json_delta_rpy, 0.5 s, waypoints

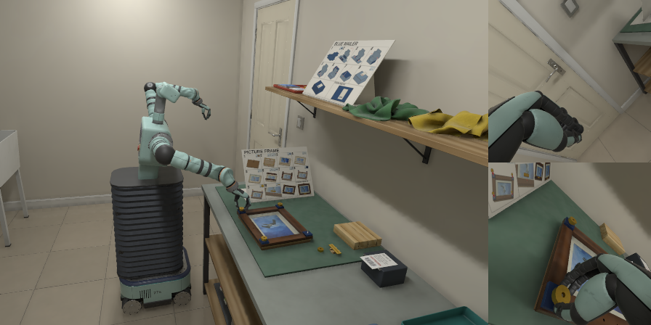R 409 -573 897, -2 0 -100, 95 -30 -2, 18, tips 11 24 104, 20 55 105, 6 53 104. L 410 361 1156, 1 0 -100, -100 3 -1, 0, tips 12 -36 104, 20 -41 105, 6 -43 105. Base. Camera -50 -1943 1635, 30 90 -33, 95 -30 5

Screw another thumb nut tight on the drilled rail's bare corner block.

{"right": {"position": {"x": 2.3, "y": 1.5, "z": 1.0}, "rotation": {"roll": -0.2, "pitch": -0.8, "yaw": -54.8}, "grip": 0.05, "thumb": {"thumb_x": 3.6, "thumb_y": 8.7, "thumb_z": -1.9}, "index": {"index_x": -1.0, "index_y": -5.2, "index_z": -1.4}, "middle": {"middle_x": -1.0, "middle_y": -2.2, "middle_z": -1.0}}, "left": {"position": {"x": 0.5, "y": 0.6, "z": -0.6}, "rotation": {"roll": -0.1, "pitch": 0.0, "yaw": 0.0}, "thumb": {"thumb_x": 0.3, "thumb_y": -2.6, "thumb_z": -1.0}, "index": {"index_x": 0.4, "index_y": 0.7, "index_z": -0.6}, "middle": {"middle_x": 0.1, "middle_y": 2.0, "middle_z": -0.5}}, "base": {"forward": 0.0, "left": 0.5, "turn_left": 0.0}}
